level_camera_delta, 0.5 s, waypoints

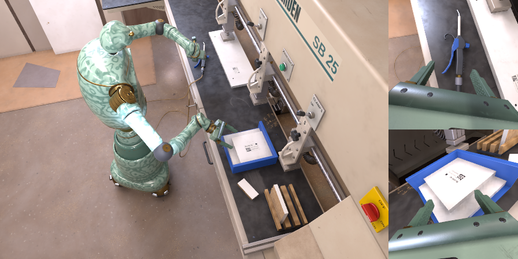R 153 1414 928, 85 45 -27, -31 2 -95, 96. L -29 1385 1543, 13 82 56, 97 0 -23, 85. Base. Camera 2379, -3 82 58, 100 4 0

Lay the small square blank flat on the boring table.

R513433457546507531477 L500500500 B500500500
